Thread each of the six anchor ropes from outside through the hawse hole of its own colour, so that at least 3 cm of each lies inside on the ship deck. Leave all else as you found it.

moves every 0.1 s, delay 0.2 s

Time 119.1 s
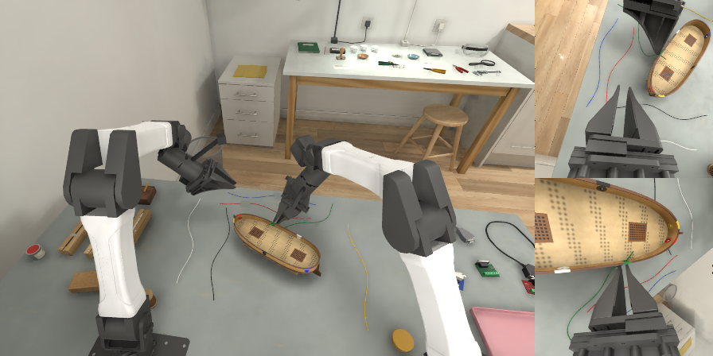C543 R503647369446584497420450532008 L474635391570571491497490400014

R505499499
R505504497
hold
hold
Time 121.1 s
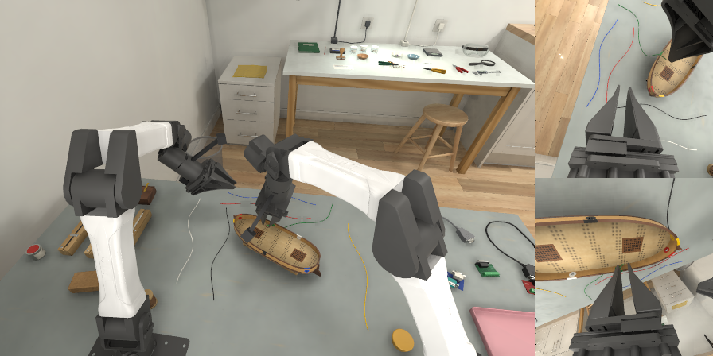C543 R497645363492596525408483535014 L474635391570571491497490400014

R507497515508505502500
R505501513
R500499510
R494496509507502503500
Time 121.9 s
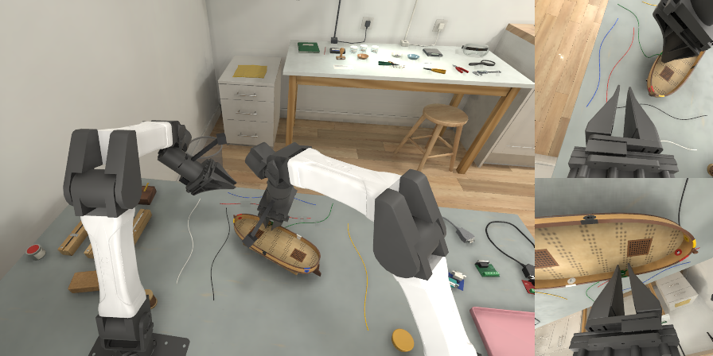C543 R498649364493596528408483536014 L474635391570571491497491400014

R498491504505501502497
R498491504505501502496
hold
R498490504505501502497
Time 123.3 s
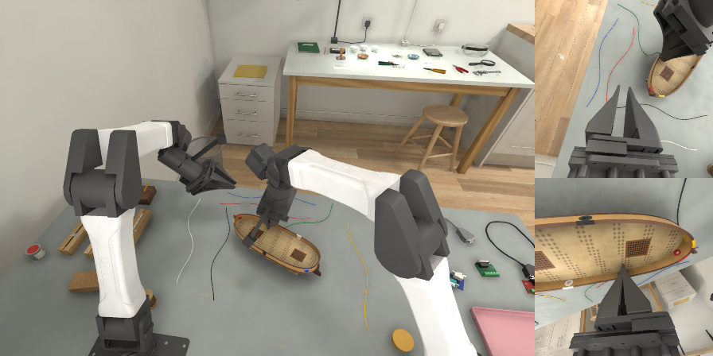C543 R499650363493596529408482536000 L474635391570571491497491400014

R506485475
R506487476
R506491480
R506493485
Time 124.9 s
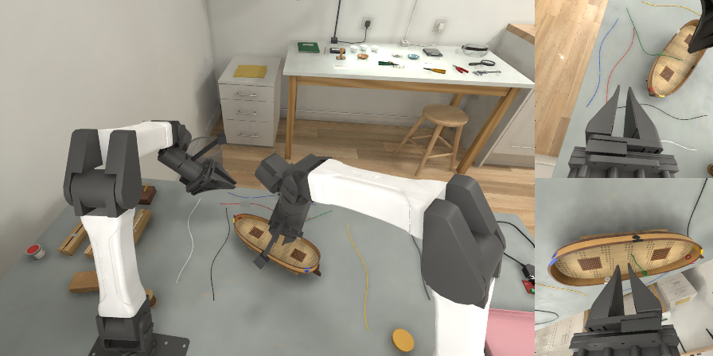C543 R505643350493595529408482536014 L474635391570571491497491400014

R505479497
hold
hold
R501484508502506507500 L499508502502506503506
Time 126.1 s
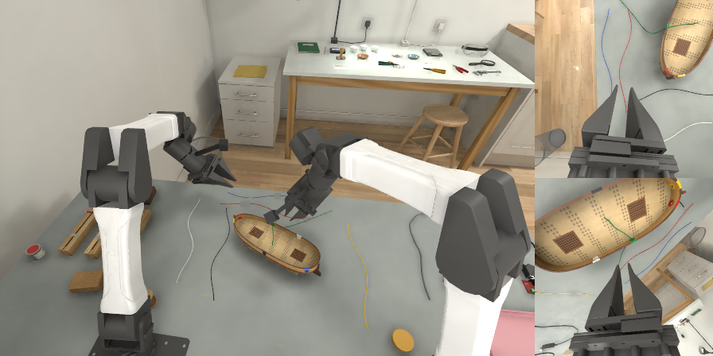C543 R513636366475593528437463569014 L473638396561579491461520410020

R500475557482530541500 L491519493525549509500
R502476554476529539500 L491519493524549509500
R505478549471527538500 L491519495524550509500
R506480545469524536500 L492520504527550509500
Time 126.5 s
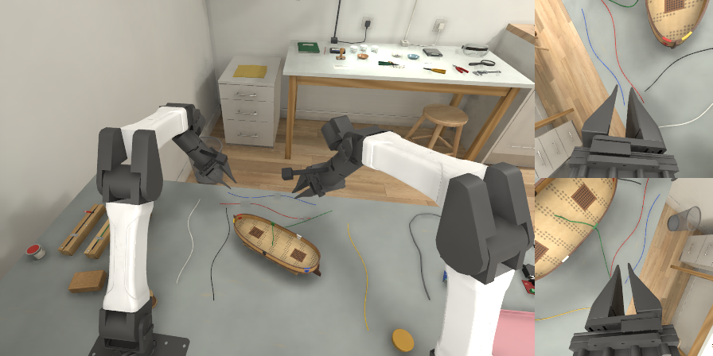C543 R517631382454584527475459588014 L472641396551585490428536441020

R507484539468520533500 L493521512531550509500
R505488527471515527500 L493521514530550509500
R503492516475511521500 L493522510527550510500
R500495505 L492521504522551510500
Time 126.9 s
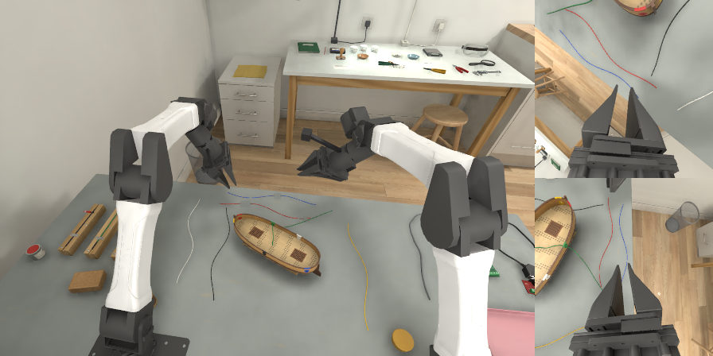C543 R521625398434572522507477597014 L471644397541591493409540493020

R498497499486504510500 L491517499517552511500
L491509504520552511500
L491505508522553511500
L487515500514554511500
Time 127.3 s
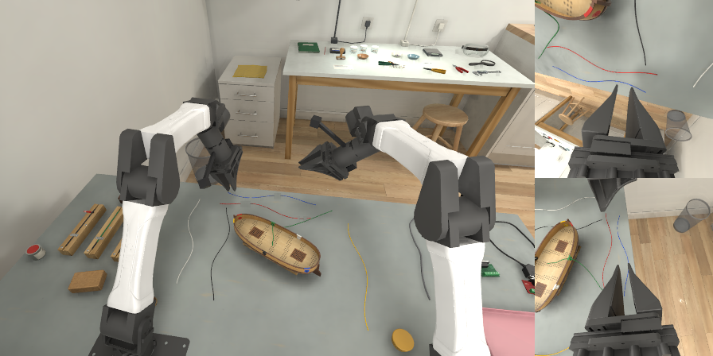C543 R520623398429568518512487598014 L470647397531595495414530541020

L484525493506555513500
L486517501509555513500
L491504511514555512500
L490500505509554511500
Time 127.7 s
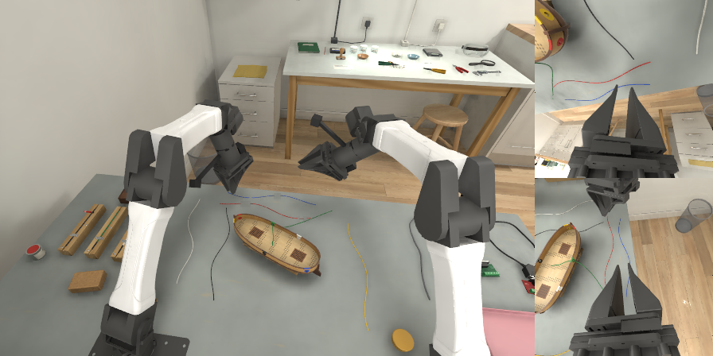C543 R520623398428567518513488598014 L468650397520598495440516579020

L489499498504553512500
L492500502505549511500
L495502507507546510500
L497502509508542509500
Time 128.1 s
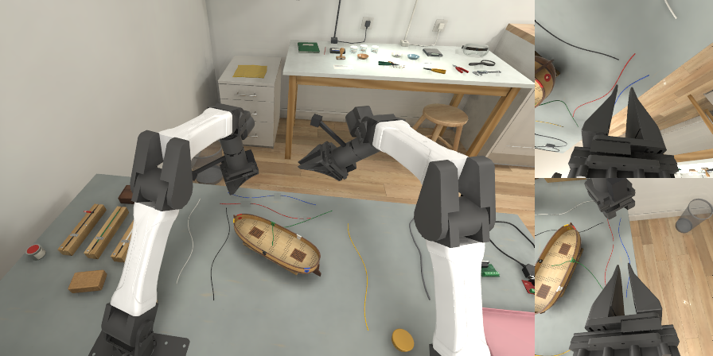C543 R520623398428567518513488598014 L467652398510599495475508597020

L498498511509538507500
L500493514510532505500
L501489515510525503500
L502487514
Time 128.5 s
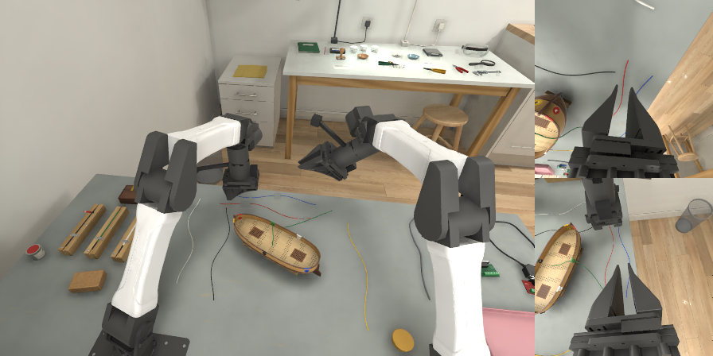C543 R520623398428567518513488598014 L466656397500600493509507599020

hold
L503488509507507500500
hold
L503489505506503499500
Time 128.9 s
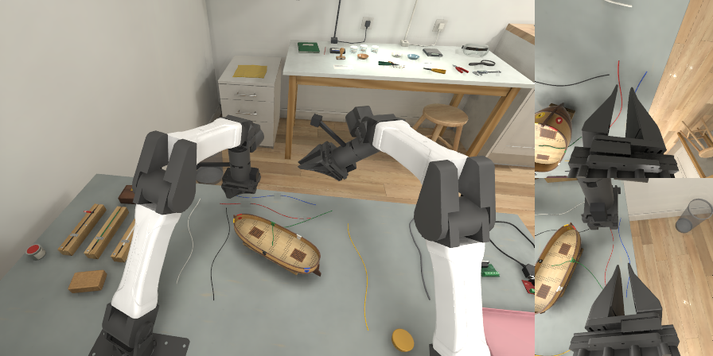C543 R520623398428567518513488598014 L466656399498600496521504598020

L500492503504497497500
L498497501503490495500
L496503499503487495500
L496510497502487495500
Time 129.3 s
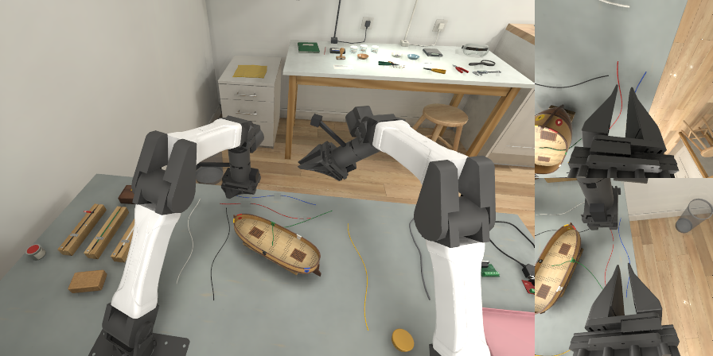C543 R520623398428567518513488598014 L465657399498600496519504598020

L496523496499489497500
L497533497497492498500
L500532499498495499500
L501531500498496499500
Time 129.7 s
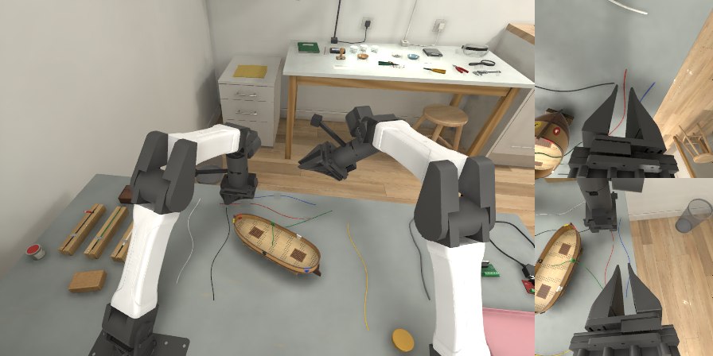C543 R520623398428567518513488598014 L463662397499600493511507599020

L500527500
hold
hold
L503511497496503500500
L505501494495507501500
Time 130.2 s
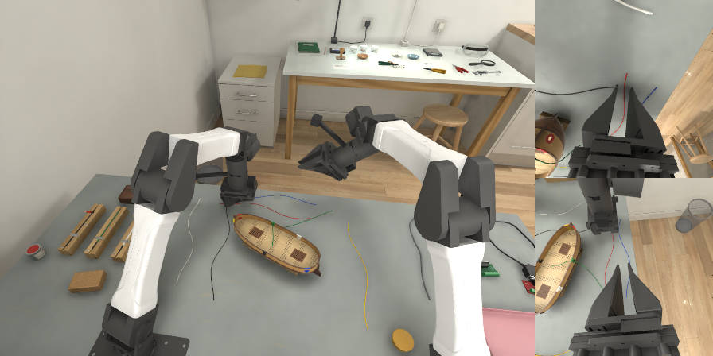C543 R520623398428567518513488598014 L464664397499600493510507599020

L507496494495508501500
L507496495
L508505498497506500500
L508517499498504500500
L506524498498503500500
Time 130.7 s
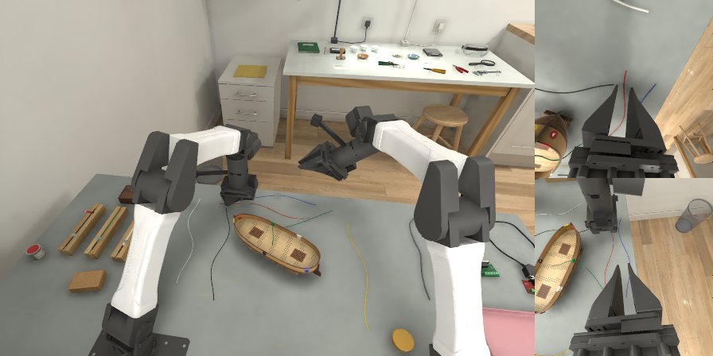C543 R520623398428567518513488598014 L465661397499600493515507599020

L505526498
L504526498
L504523499
hold
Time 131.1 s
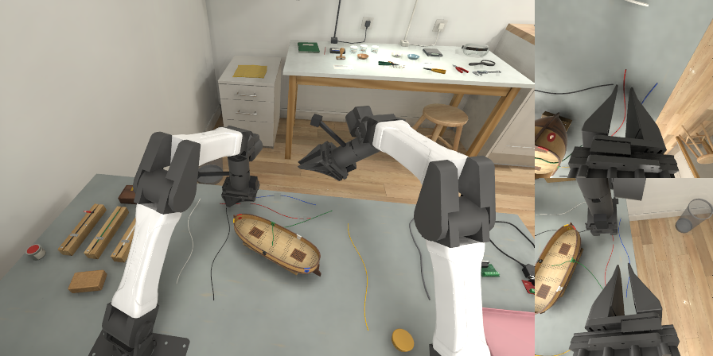C543 R520623398428567518513488598014 L465664397498600492515508599020

hold
L504522499499502500486
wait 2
L504522500499502499500
L502514502500502499497
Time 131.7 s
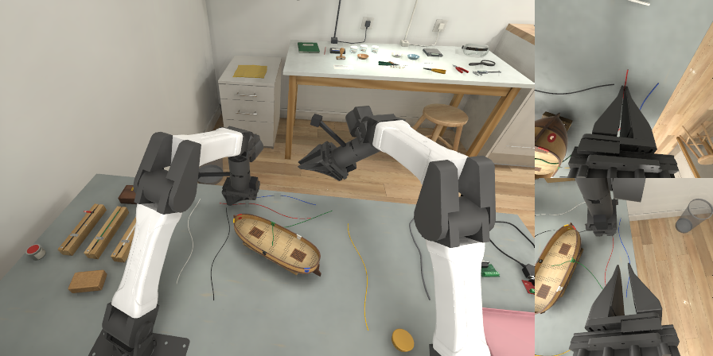C543 R520623398428567518513488598014 L465664396498600492516508598003

L500498505502501499500
L499490506503500499506
L499489506
hold
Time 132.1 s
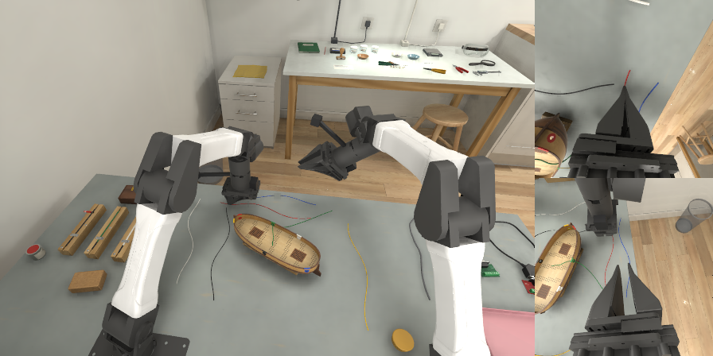C543 R520623398428567518513488598014 L465664397498600493515507599002

hold
R500500500500500500500 L500500500500500500500
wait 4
L504485500502499498500
L508471500503498497500
L508461499503497496500
L507455498
L506464494499497498500
L504477489495497501500
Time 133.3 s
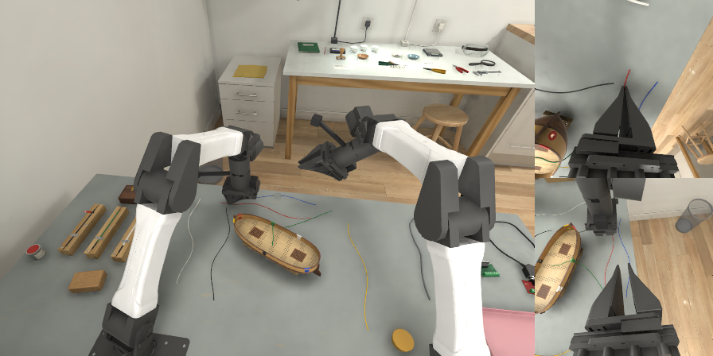C543 R520623398428567518513488598014 L466661397498600493514507599002

L504486487493498502500
L504491486
L503497487
L503501489494499501500
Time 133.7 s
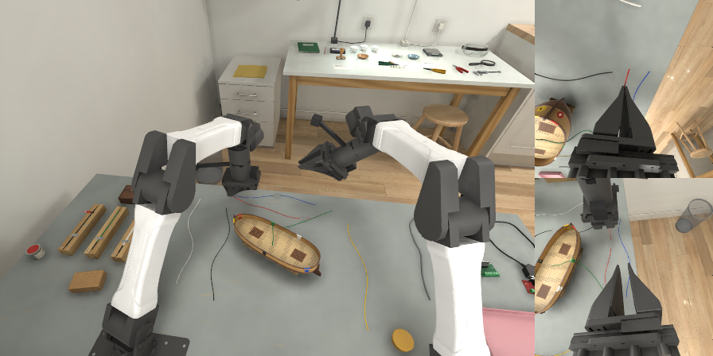C543 R520623398428567518513488598014 L467653397499600494513507599002

hold
hold
hold
L503492507504492495500
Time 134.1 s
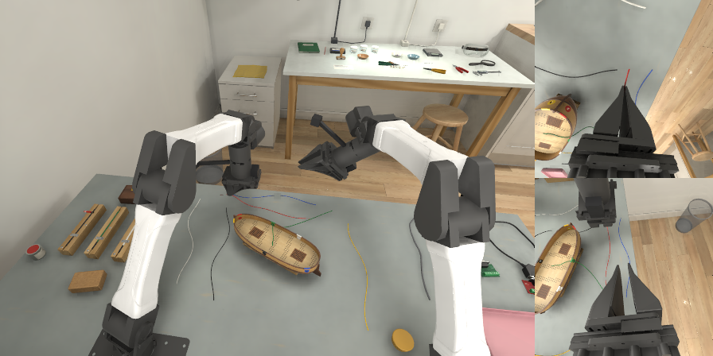C543 R520623398428567518513488598014 L466652396498600491512509599002

L502482515510485492500
L499488509505474493500
L497496500500464495500
L501497505501456492500
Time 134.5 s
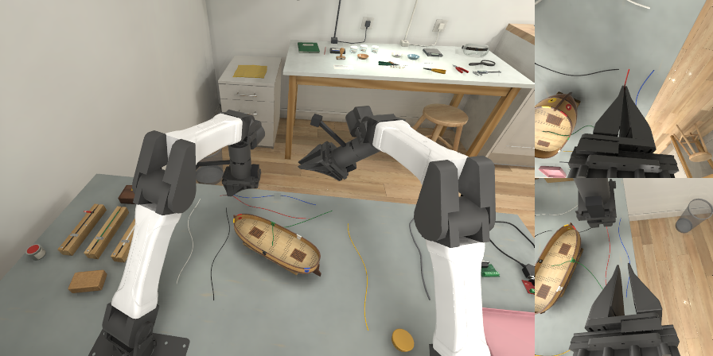C543 R520623398428567518513488598014 L466652396500600492505508600002

L507500510502452490500
L512499511502449489500
L515498509501448489500
L512497499495447491500
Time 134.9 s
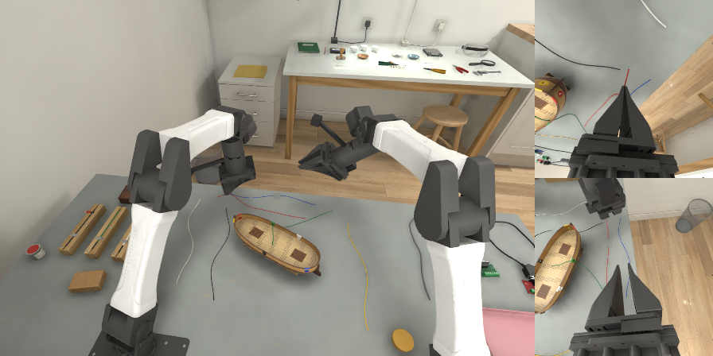C543 R520623398428567518513488598014 L465650396508600494468508594002

L508496488488446493500
L507494486485446494500
L507493487484446494500
L509488491486447492500
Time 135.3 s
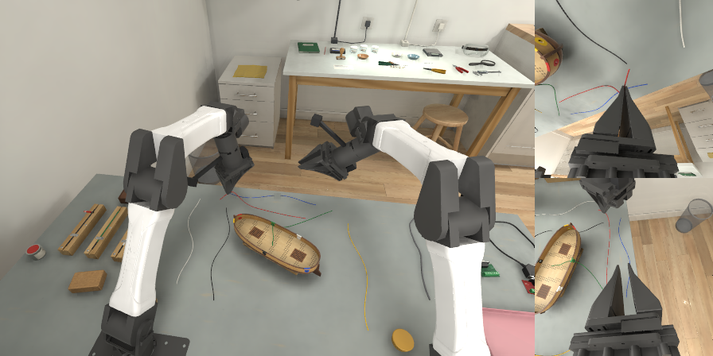C543 R520623398428567518513488598014 L467648395518598495426516565002

L511485495489448491500
L512485496489448491500
L511486495489449491500
L511487495488449490500
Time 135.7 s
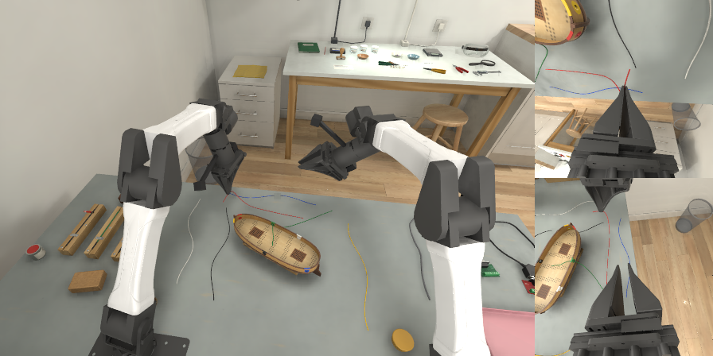C543 R520623398428567518513488598014 L468647393524597494408525529002

L511487498490449490500
L511487501491452490500
L512489502493458491500
L517489500496469492500
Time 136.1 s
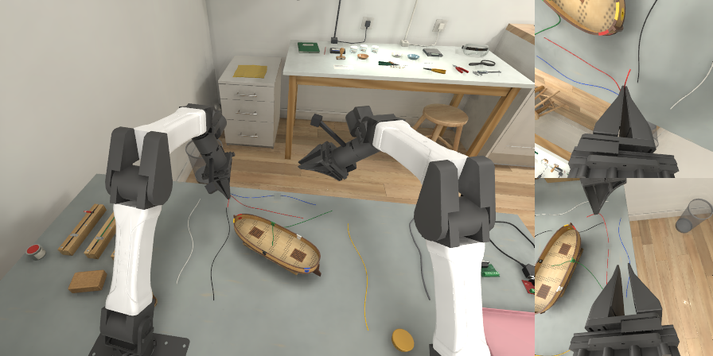C543 R520623398428567518513488598014 L469647389532594492407530478002

L521490497
L520489496501488495500
L516489498
hold
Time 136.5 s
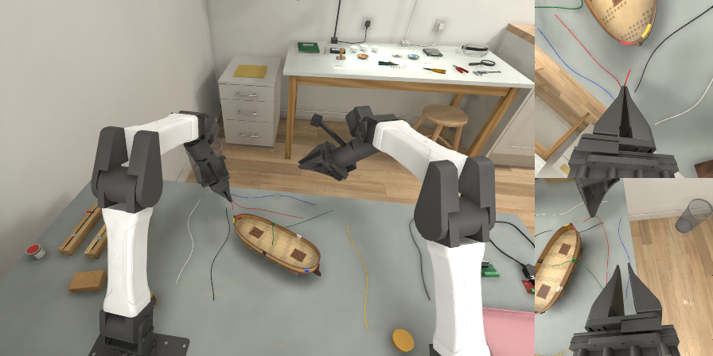C543 R520623398428567518513488598014 L472647386536593493414530459002

hold
hold
L507490502
L506491500504500498500
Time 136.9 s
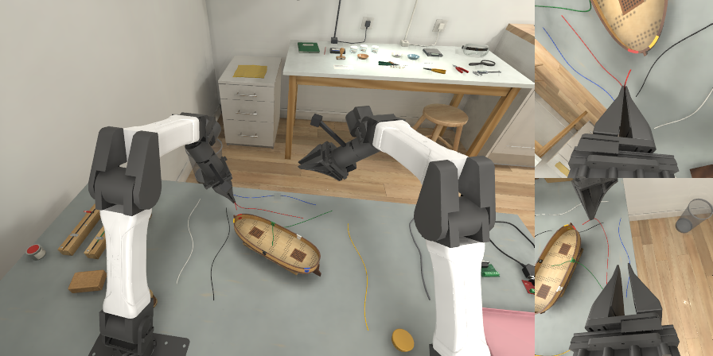C543 R520623398428567518513488598014 L473647386537593494415531457002

L503494492500502503500
L500498483496504507500
L500499479496505510500
L500499478495506511500
L500499482
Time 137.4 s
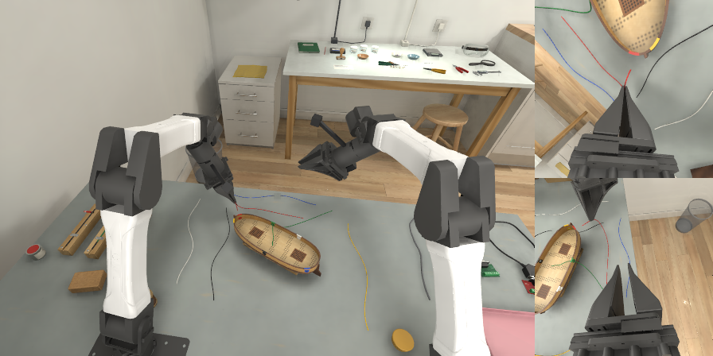C543 R520623398428567518513488598014 L474648384533594492413527459002

L499498486497504508500
hold
hold
hold
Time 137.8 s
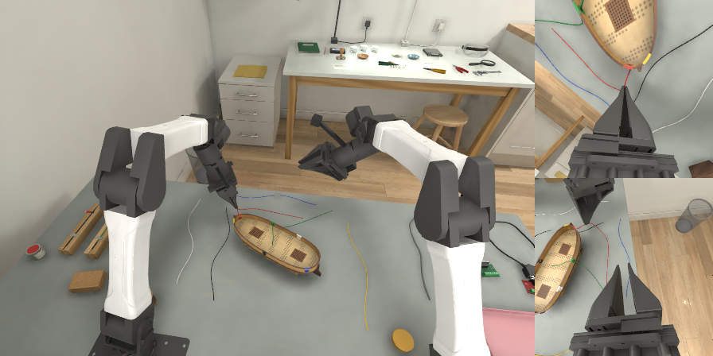C543 R520623398428567518513488598014 L474648381528595488410521461002

hold
L500498500500494505500
L501500503499489507500
L501500504499488507500
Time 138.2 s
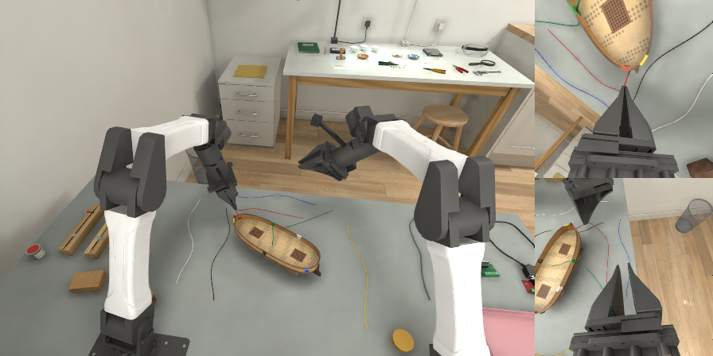C543 R520623398428567518513488598014 L474648380527596488410520461002

hold
hold
hold
L502498502500496502500
